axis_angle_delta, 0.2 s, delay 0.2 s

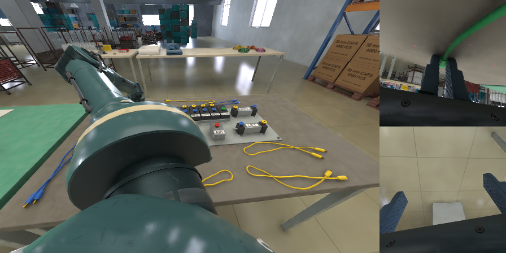R 335 -471 266, 34 0 -94, 0 100 0, 110. L -6 878 16, -23 67 -70, -95 -31 0, 11. Base. Head 68 39. Camera 62 79 420, 29 72 -63, 93 -38 0

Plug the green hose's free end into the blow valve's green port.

right position: 0.0 0.0 0.0
left position: 0.2 -1.0 4.6; rotation: -0.97 0.05 -0.24 0.2; gripper: 0.0
base: 0.0 0.0 0.0
head: -0.2 0.0
